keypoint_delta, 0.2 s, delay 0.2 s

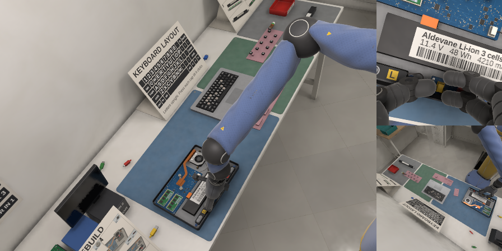R -81 1217 634, -17 98 13, 36 -7 93, 8, tips 0 -16 158, 15 15 160, -15 14 159. Base. Camera 1239, -11 77 63, 99 14 0

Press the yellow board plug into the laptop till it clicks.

R495493503508503490512503498t500498500i500501500m500502501 B500500500
